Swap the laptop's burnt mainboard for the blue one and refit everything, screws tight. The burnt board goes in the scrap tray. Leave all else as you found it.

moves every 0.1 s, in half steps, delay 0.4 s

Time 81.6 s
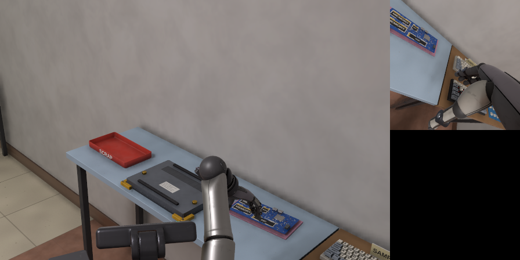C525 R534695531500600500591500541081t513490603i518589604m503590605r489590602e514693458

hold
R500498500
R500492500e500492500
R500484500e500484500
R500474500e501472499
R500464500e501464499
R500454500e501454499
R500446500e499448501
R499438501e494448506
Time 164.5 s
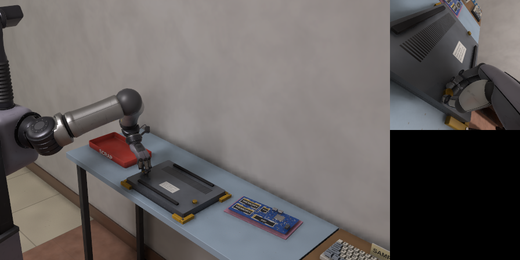C525 R453735659500600500574500432010t513528604i520551605m505550605r491535548e446645615

R499498499499346499500
R499498499500346497500
R499498499501354499500
R499498499501396499500
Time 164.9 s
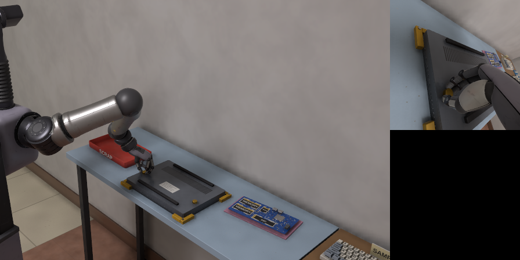C525 R453735659500600500599500514010t513528604i520550605m505550605r491535547e449642598

R499498499500444500500
hold
R499498501500496500500t499512496i499494498m499492497r500501499
Rt499510497i499495498m499493497
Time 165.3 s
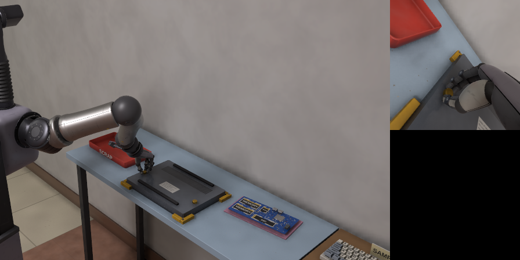C525 R453735658500600500554500584010t513528604i520551605m505551605r491535547e447639584

hold
R500498500500502500500t500505499i499497500m500497499
R500498500500504500500t500501500i500500501m501500500r500499501
R499496501500530500500t500499500i500501500m501502500
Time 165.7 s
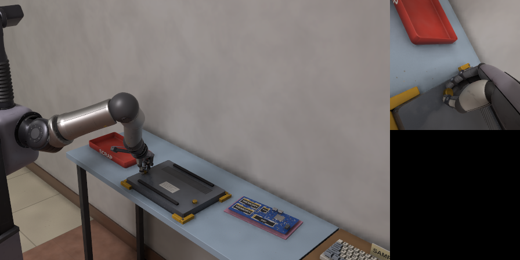C525 R453735658500600500540500592010t513528604i520551605m505551605r491536546e447638584

R499496501500572500500t500498500i500503500m500503500e513530502
R499496501500612500500t500497499i500504499m500504499
R497496500500634500500t500495500i500505500m500506500r500500502
R497496500500640500500t500495500r500499504
R496498501500642500500t500497500r501498505
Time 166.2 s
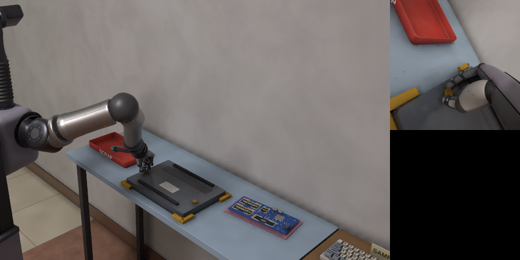C525 R453735658500600500547500588013t513526605i520552606m505552606r491535547e448639584

R499498501500642497500i500501500m500501500r501499505
R499498501500642497500r500500504
R497498500499642499500r500500503
R496498501500642500500
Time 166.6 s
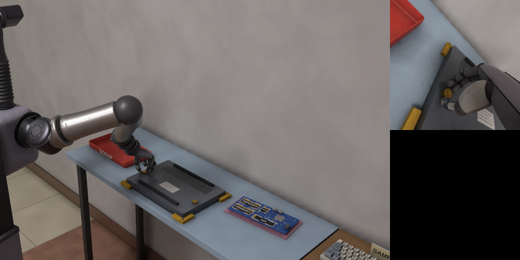C525 R453735658499600500594501533024t513522604i520557605m505558605r491535550e449642598

R496498501500642500500
R496498501500642500500
R497498500500642500500
R497498500501642501500
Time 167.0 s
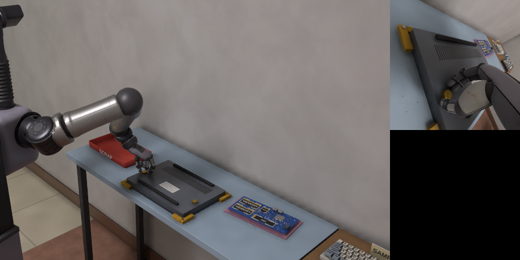C525 R454735659501600500589500453024t513521604i520558605m505558605r492534555e446645614

R497498500501642501500
R497498500501642501500
R499500499500642500500
R499498499500642500500
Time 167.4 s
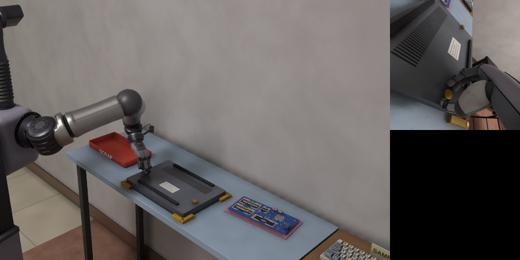C525 R454734659501600500526500404024t513521604i520558605m505558605r492534555e446650621

R499498499500642500500
R499498499500642500500
R499500499501642501500
R499500499501642501500
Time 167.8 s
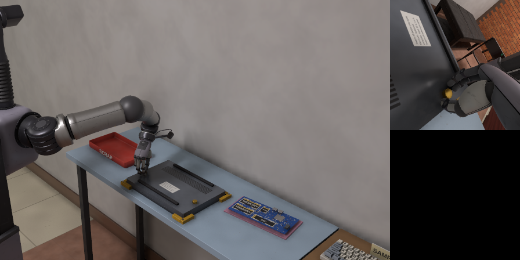C525 R454735659501600500448501415024t513521604i520558605m505558605r492534555e448655617

R497500497501642501500
R497500497500642500500
R496500499501618501500
R494500500501574501500
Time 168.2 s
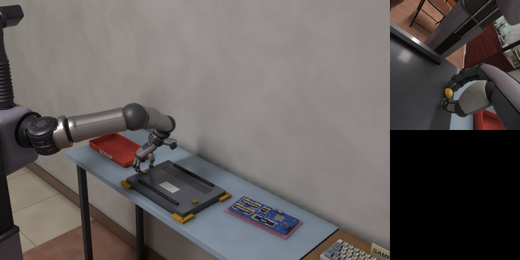C525 R454735659501600500402501480024t513521604i520558605m505558605r492534555e452657604

hold
hold
hold
hold
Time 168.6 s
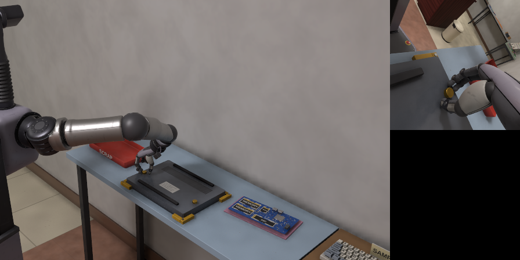C525 R454735658501600500415501553024t513521604i520558605m505558605r492534555e453657586

R500498500500500500500
hold
R499498501500498500500t500504501i500495500m500495500
R497498500499496501500
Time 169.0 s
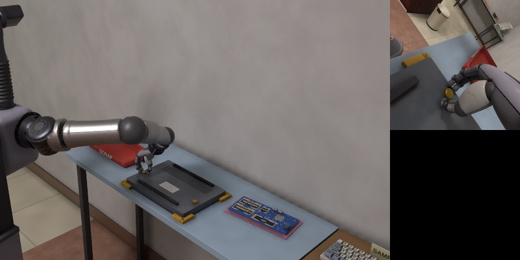C525 R453735658501600500420500559024t513521604i520558605m505558605r492534555e453657585

R497498500499494501500t500504500i500494500m500495500
R499498501499492501500t500505500i500494500m500495500
R499498501500492500500t500506500i500494500m500495500
R500498500500492500500i500497500m500497500
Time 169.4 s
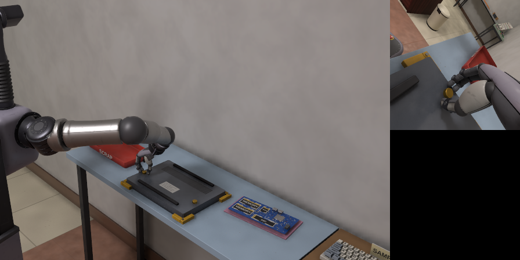C525 R454735658500600500419500559019t513524605i520554606m505555605r492534555e453657585

R500500500501466499500t500504499i499497499m500498499
R500500500499422499500t501511496i498494497m500495497r500500498
R499500501499380499500t501516493i498491496m499491495
R497500503500356500500i498490496r500500497
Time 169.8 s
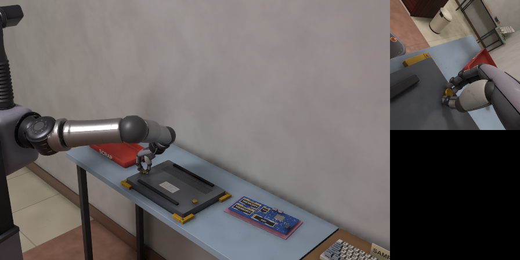C525 R453735658500600500417500555012t513527605i521551606m505552606r492534555e453657587

R497498503501348501500
R497498503501346501500r500500498
R497498503500346500500r500500498
R497498503499346499500r500500498
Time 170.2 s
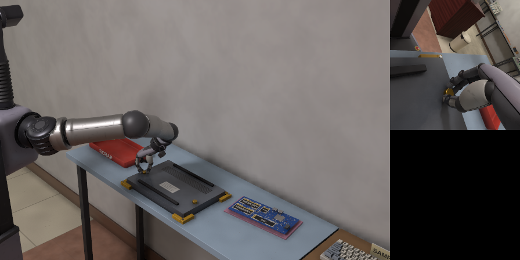C525 R454735658501600500400501503009t513529604i520550605m504551605r492534553e452657601

R496498501499346499500
R496498501499346499500t500515495m501493497r500500498
R497498500499346499500
R497498500500346500500
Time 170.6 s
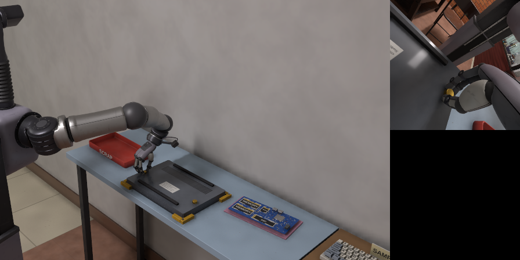C525 R454735659500600501434500425009t514528604i520550605m504551605r492534551e449656616

R497498500500344500500r500501499
R497498500500344500500
R496498499500346500500
R496498499500346500500t500516494i499493497r500501499e515470427
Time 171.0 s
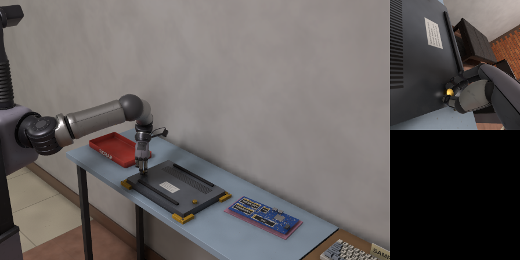C525 R453735659500600500516500401010t514528604i520549605m506551605r492534549e446651621

R497498497500346500500
R497498497500346500500
R497498497500348500500
R499498499500348500500
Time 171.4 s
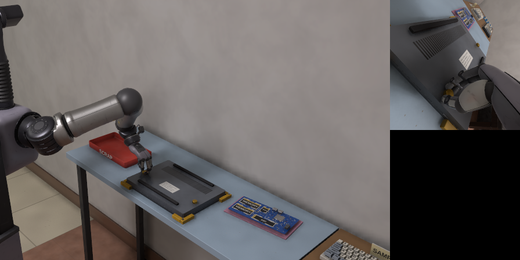C525 R453735659500600500587500450010t513527604i520549605m506551605r492535548e447645613

R499498499500346500500
R499500499501346499500
R499498499501372499500
R500498497501420499500
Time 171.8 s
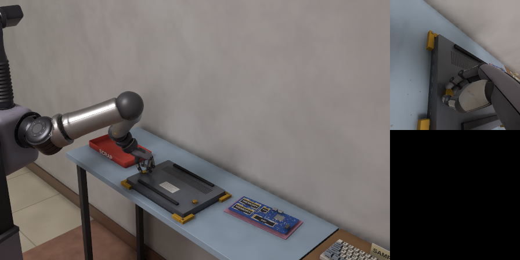C525 R453735659499600500594501535010t513528604i520549605m506550605r492535547e449643595

hold
R500498500500490500500
hold
hold
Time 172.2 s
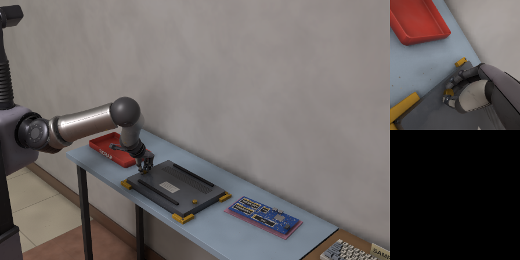C525 R453735658500600500544500590010t513528604i521550605m506551605r492535547e447639584

R500498500500504500500t499511497i498494499m499494498r500501500
R500496500500512500500t500504499i499498499m500498499r500501500e503510492
R499496501500550500500t500499500i500501500m500501500r500499500
R500496500500592500500t500498500i500502500m500502500r500499500
R500494500500626500500t500497500i500503500m500503500
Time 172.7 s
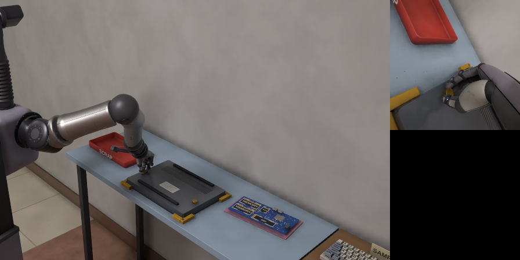C525 R453735658500600500540500592010t513528604i521550605m506551605r492535547e447639584

R497494500500638500500t500497500i500504500m500504500
R496496501500642497500t500496500i500505500m500505500r500499504
R496498501500642497500
R497498503500642497500t500497500r500500505
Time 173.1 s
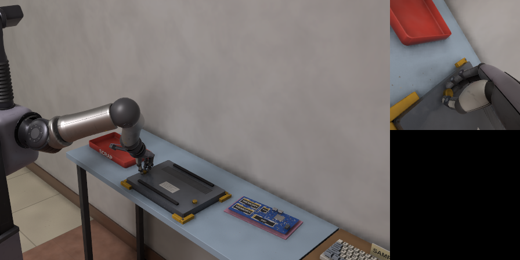C525 R453735658499600500567501574014t513526604i521552605m506553605r492535547e449643585

R499498501499642499500r500500505
R497498500500642500500
R497500500500642500500
R496498501500642500500
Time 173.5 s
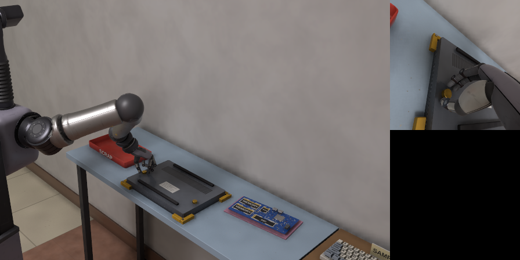C525 R453734659500600500600500503023t513522604i520557605m506558605r492534551e448643604

R496498501500642500500
R496498501500642500500i499501500
R497500500500642500500
R499498499500642500500
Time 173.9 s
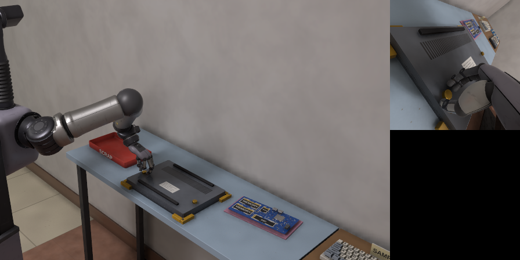C525 R454735659500600500570500429025t513521604i520557605m506558605r492534555e446647617

R499498499500642500500
R499498499500642500500
R499498499500642500500
R499498499500642500500
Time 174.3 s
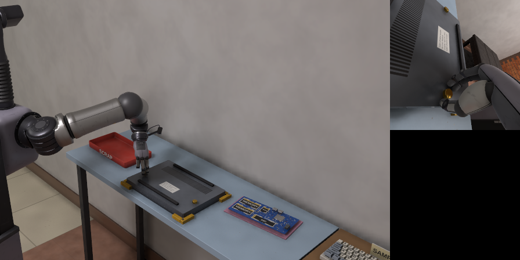C525 R453735659500600500496500400025t513520604i520558605m506558605r492534555e446653620

R499498499500642500500
R499500499500642500500
R499500499501642501500
R497502497501642501500
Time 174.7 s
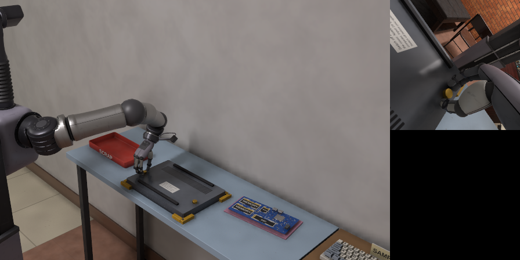C525 R454735659501600500424501435025t513520604i520558605m506558605r492534555e450657613

R496500499501636501500
R496500499500598503500
R496498501
hold
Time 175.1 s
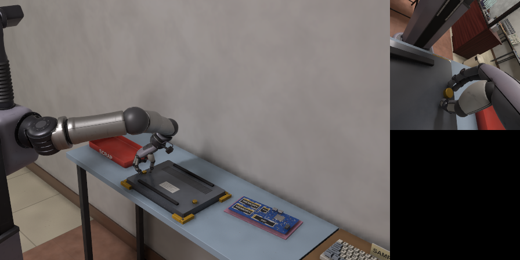C525 R454735659501600500401501510025t513520604i520558605m506558605r492534555e453657596

R499500501500504500500
hold
hold
R497498500500498500500t500505500i500495500m500495500
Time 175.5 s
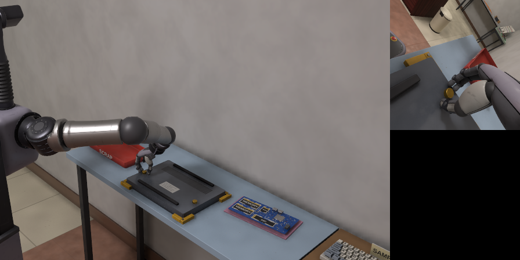C525 R453735658500600500419500559025t513520604i520558605m506558605r492534555e453658585

R497498500500494500500
R499498501501492499500i500495500m500495500
R499498501500490497500t500504500i500495500m500495500
R499498501499492499500t500503500i500495500m500495500
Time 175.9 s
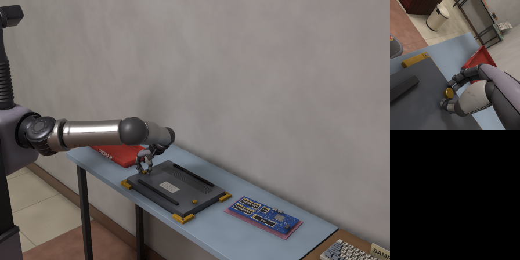C525 R454735658500600500420500560025t513521604i520558605m506558605r492534555e453658585

R499498499500484500500t500504500m500497500
R499500499500446500500t500502499i500498499m500498499
R500500500500400500500t501508497i499495498m499495497r500500499
R499500501499366499500t501514495i499492497m499492496r500500497
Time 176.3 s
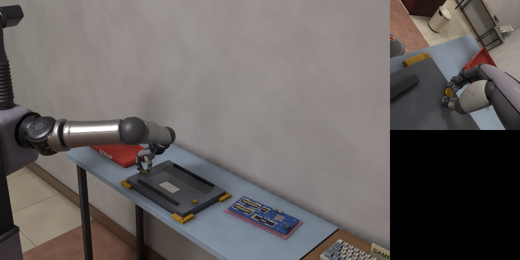C525 R454735659500600500417500556014t513526604i520552606m506552606r492534555e453657586

R499500501500350500500t501515495i499491497m499491496
R497498503500346500500
R497498500499346501500r500500498
R496498501497346500500i498492497r500500498
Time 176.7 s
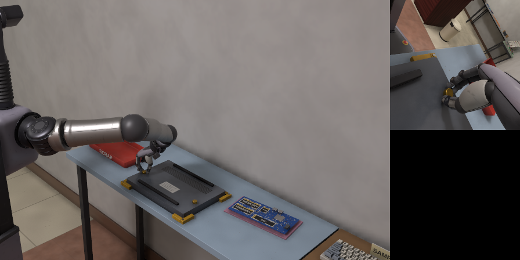C525 R454735658501600500403501525011t513528604i520551605m505552605r492534555e453657598

R497498500497346500500t500514495r500500498
R497498500499346499500
R497498500500346500500r500500498
R496498499500346500500
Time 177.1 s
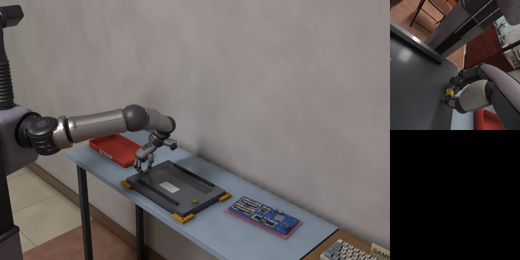C525 R454735659500600501419501441009t514528604i520550605m504551605r492534552e449657615

R496498499500346500500
R496498499499346499500t499514495m501493497r500501498
R496498499499348499500e507466456
R497498497499348499500
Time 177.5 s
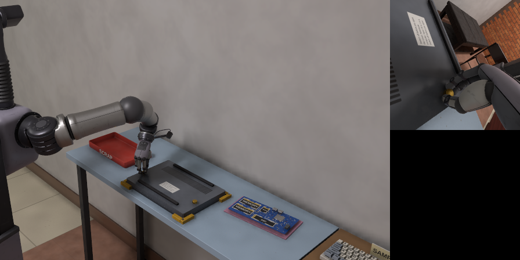C525 R454735659500600500494500400009t514528604i520550605m504550605r492534549e446652620

R499498499499346501500
R499498499499346501500
R497498497500346500500
R497498497500346500500
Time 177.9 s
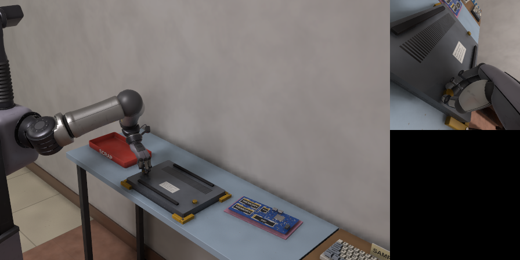C525 R453735659501600500573500432010t514528604i520550605m505550605r492535547e447646614

R497500497500346500500e505510363
R497500497500346500500
R497500497501354499500
R499498499501396499500
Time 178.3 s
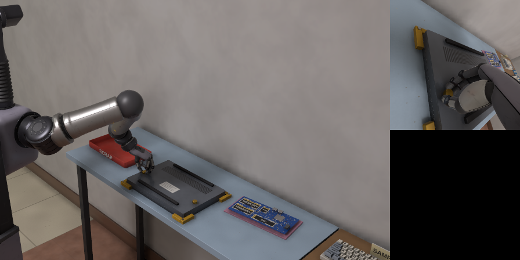C525 R453735659500600500599500514010t514527604i520549605m506550605r492535547e449643597

R500498497503444500500
R501498499501480501500
hold
hold
